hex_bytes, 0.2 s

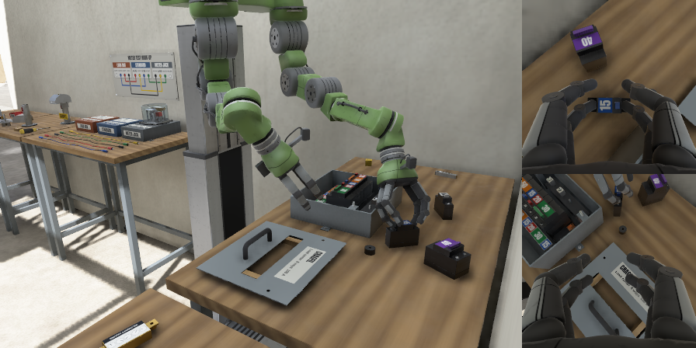R 95 333 822, 55 82 12, 22 0 -98, 51, tips 19 -34 147, 18 34 147, -18 34 147, -18 -34 147. L 337 413 831, 8 82 -56, -99 0 -14, 34, tips 19 25 147, 18 -25 146, -18 -26 147, -18 28 147. Base. Camera 485, -1 32 95, 100 4 0

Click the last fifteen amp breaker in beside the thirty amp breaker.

800800800800800800979800800800800800800800800800800800800800800800800800800F8980072F7B380092979A8009297928006CC79B800800800
